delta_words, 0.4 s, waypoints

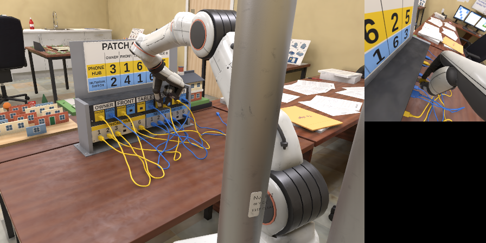R -73 353 1144, -17 97 20, 79 1 61, 0, tips 19 53 176, 23 82 178, 10 64 89, -14 62 79, -32 60 72. Base. Camera 508, 1 36 93, 100 -2 0

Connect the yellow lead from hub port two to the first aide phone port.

R right 6 near 8 ccw 1t508515496i502484495m500500500r500500499l501500500 B500500500
